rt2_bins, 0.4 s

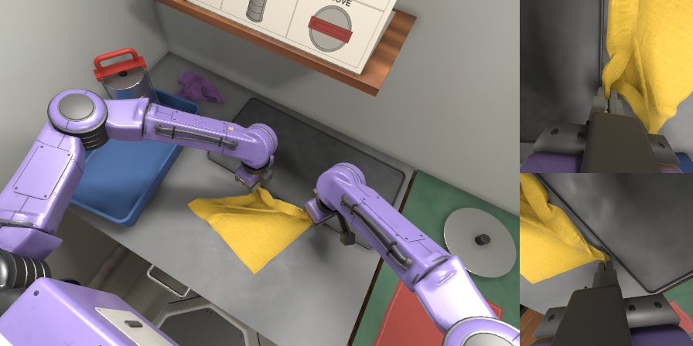R 524 -96 54, 0 0 -100, 87 -49 0, 2. L 521 101 29, 0 0 -100, -100 10 0, 10. Base. Camera 219 -79 798, 40 22 -89, 55 -84 4

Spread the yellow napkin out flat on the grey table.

0 128 128 128 128 128 128 255 131 132 143 128 128 149 237 128 128 128
